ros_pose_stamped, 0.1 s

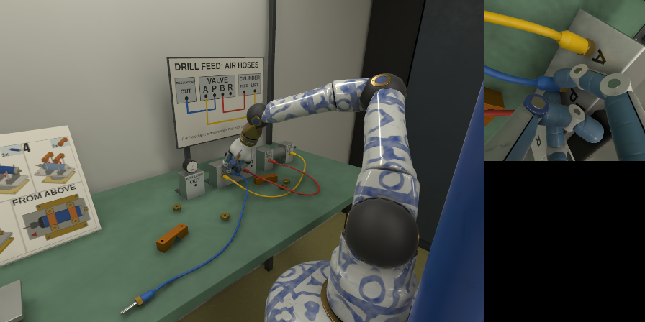R 610 -118 904, 50 1 -87, 87 -1 50, 23, tips 0 28 102, 13 -10 138, -11 -9 137. Base. Camera -73 411 1277, 72 -59 -36, -64 -77 -1
pose: {position: {x: 0.6102, y: -0.1179, z: 0.9036}, orientation: {x: 0.687, y: 0.679, z: 0.186, w: 0.178}}
gripper: {position: 0.0231}
thumb: {thumb_x: 0.0000, thumb_y: 0.0282, thumb_z: 0.1018}
index: {index_x: 0.0127, index_y: -0.0104, index_z: 0.1383}
middle: {middle_x: -0.0108, middle_y: -0.0091, middle_z: 0.1373}
base: {forward: 0.0000, left: 0.0000, turn_left: 0.000}

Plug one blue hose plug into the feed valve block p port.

pose: {position: {x: 0.5998, y: -0.1180, z: 0.9033}, orientation: {x: 0.686, y: 0.679, z: 0.189, w: 0.180}}
gripper: {position: 0.0148}
thumb: {thumb_x: 0.0000, thumb_y: 0.0281, thumb_z: 0.1019}
index: {index_x: -0.0084, index_y: -0.0026, index_z: 0.1296}
middle: {middle_x: 0.0086, middle_y: -0.0019, middle_z: 0.1292}
base: {forward: 0.0003, left: 0.0000, turn_left: 0.000}
